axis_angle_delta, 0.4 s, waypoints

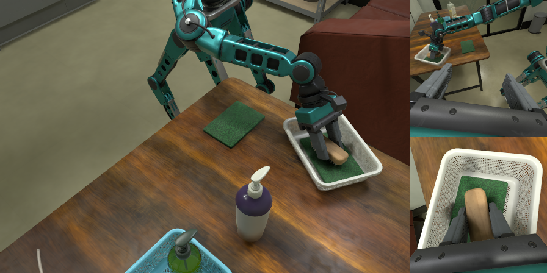R 679 -361 36, 56 -12 -82, -21 -98 0, 39. L 430 83 304, -17 -88 -45, -92 30 -25, 94. Camera 852 -973 725, -46 49 -74, 75 66 -3

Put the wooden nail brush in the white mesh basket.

right position: 0.0 0.0 0.0; gripper: 5.6
left position: 0.0 0.0 0.0
